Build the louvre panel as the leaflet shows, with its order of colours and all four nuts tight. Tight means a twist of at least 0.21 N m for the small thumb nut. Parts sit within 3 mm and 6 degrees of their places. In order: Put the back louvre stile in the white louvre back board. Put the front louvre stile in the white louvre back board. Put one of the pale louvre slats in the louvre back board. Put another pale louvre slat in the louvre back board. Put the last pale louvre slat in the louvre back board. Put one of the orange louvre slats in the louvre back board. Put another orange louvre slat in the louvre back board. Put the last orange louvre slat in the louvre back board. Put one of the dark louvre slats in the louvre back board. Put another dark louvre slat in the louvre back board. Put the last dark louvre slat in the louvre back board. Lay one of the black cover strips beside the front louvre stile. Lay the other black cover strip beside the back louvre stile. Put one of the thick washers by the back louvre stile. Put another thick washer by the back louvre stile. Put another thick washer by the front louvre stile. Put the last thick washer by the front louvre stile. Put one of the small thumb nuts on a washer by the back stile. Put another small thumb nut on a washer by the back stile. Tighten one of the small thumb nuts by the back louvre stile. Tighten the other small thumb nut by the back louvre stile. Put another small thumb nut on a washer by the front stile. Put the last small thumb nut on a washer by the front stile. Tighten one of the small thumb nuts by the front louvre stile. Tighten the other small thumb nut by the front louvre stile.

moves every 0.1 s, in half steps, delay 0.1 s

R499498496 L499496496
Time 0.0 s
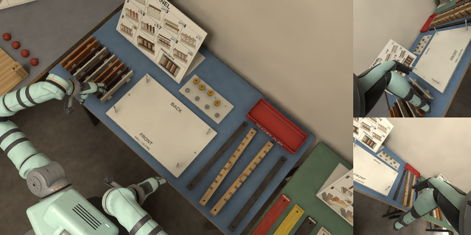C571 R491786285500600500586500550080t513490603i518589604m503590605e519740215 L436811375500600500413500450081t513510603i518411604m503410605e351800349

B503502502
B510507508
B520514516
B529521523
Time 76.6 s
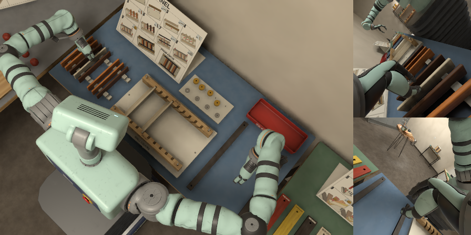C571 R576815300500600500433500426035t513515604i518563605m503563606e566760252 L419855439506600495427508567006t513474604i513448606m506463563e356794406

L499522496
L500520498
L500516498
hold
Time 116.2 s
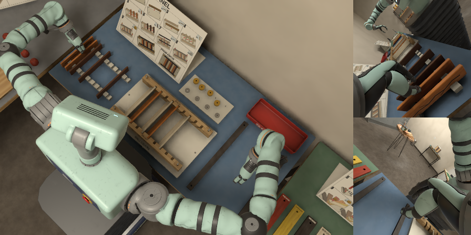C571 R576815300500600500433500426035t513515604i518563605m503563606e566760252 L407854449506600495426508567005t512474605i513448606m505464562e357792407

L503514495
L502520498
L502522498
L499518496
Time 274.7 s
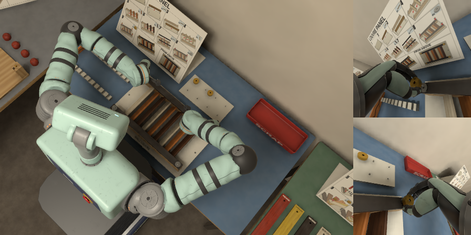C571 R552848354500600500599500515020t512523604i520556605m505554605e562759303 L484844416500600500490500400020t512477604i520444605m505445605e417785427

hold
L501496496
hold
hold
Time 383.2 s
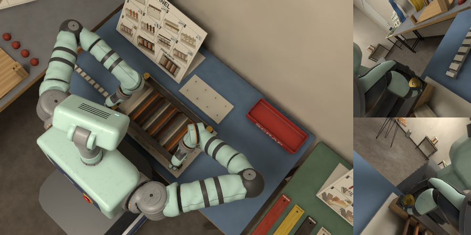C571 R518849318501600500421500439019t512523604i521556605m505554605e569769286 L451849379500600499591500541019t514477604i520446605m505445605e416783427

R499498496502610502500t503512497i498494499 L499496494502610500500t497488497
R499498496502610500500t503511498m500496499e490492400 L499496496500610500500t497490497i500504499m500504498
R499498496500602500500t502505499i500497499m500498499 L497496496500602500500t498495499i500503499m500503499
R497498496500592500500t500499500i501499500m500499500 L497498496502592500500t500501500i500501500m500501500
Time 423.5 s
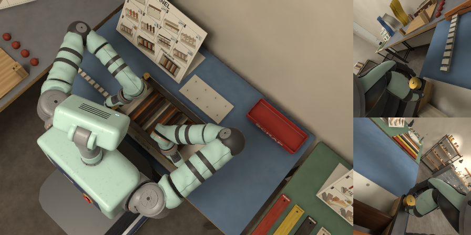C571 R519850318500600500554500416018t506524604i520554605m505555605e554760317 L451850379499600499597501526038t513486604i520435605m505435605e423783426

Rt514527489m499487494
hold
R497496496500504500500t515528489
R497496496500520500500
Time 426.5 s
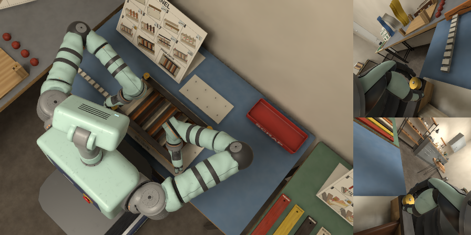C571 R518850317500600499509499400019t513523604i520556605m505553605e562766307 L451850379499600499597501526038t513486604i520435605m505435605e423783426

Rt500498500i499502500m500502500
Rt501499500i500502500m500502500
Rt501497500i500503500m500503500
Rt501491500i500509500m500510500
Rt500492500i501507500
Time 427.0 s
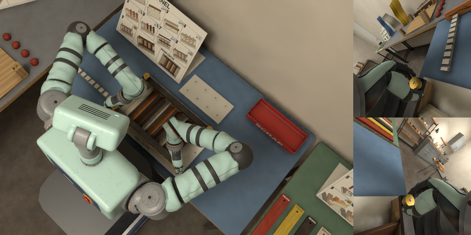C571 R518850317500600499509499400024t512520605i519559605m505556605e562766307 L451850379499600499597501526038t513486604i520435605m505435605e423783426

Rt500495500i501504500m500506500
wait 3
Rt500501500
hold
hold
R500482498502502500500 L500482498502502498500
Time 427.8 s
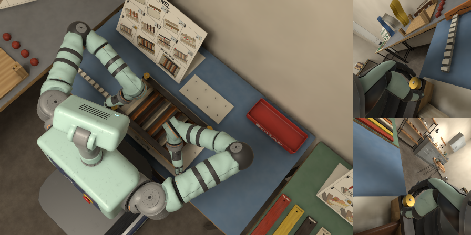C571 R518850317500600499509499400038t513514605i520565605m505564605e562766307 L451850379499600499597501526038t513486604i520435605m505435605e423783426

R501466496 L500466498
R511454494 L495454505
R524448489 L488448521500502500500
R549458482 L477460550500508500500
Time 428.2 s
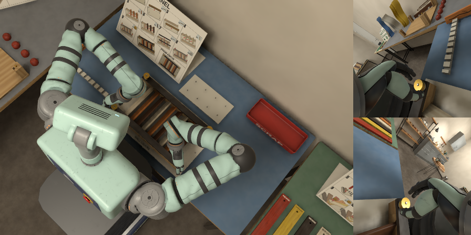C571 R519844317500600500508500400038t513514605i520565605m505564605e562761304 L451844379500600500597500525038t513486604i520435605m505435605e422778426

R574474473 L468476572500510502500
R588482470 L464482583500510502500
R592484469 L463484589502512500500
R594484469 L461484590502512500500
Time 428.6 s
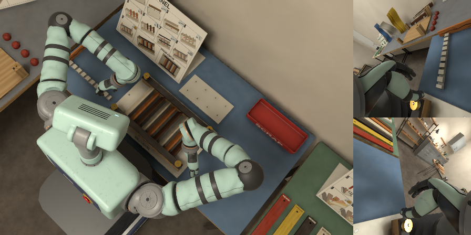C571 R534837312499600500508501400038t513514605i520565605m505564605e565753287 L444837394500600499598500519038t513486604i520435605m505435605e408770427

R593484467 L461484590502514502500
R593484467 L461484590502514502500
R592484469 L461484590502512502500
R590484471e499504453 L463486587502512502500
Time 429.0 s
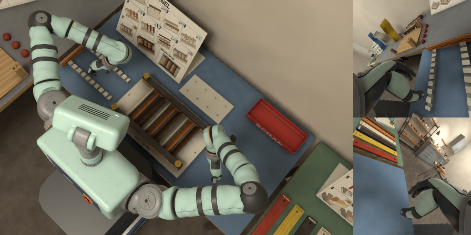C571 R555834305499600500507501400038t513514605i520565605m505564605e565748271 L436834414501600499600500509038t513486604i520435605m505435605e393767425

R584486471e501516455 L465486581502512502500e465488491
R565488477e500512471 L472488561502508502500
R542492483 L483492538502504500500
R521494492 L491496518502502500500
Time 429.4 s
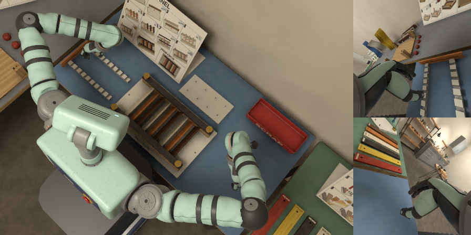C571 R573831300499600500507500400038t513514605i520565605m505564605e564750262 L429831431500600499600500502038t513486604i520435605m505435605e384765422

hold
hold
hold
hold
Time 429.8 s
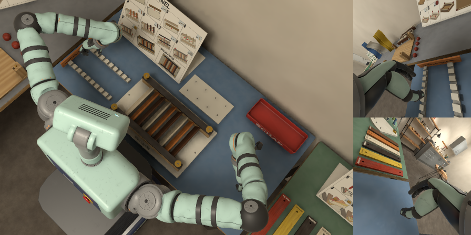C571 R575831299500600500508500400038t513514605i520565605m505564605e564750261 L428831433500600500600500501038t513486604i520435605m505435605e384765422

hold
hold
hold
R498498498
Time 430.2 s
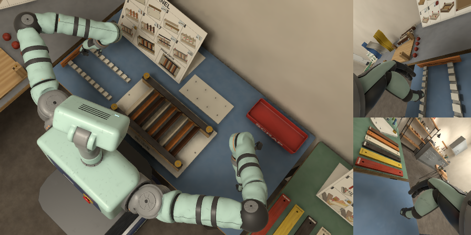C571 R575831299500600500508500400038t513514605i520565605m505564605e564750261 L428831433500600500600500501038t513486604i520435605m505435605e384765422

hold
hold
hold
hold
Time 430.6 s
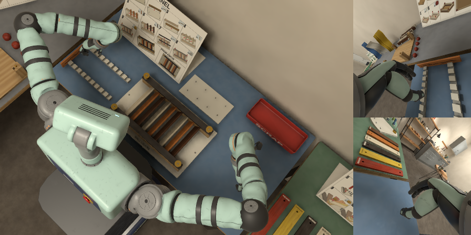C571 R575831299500600500508500400038t513514605i520565605m505564605e564750261 L428831433500600500600500501038t513486604i520435605m505435605e384765422

done
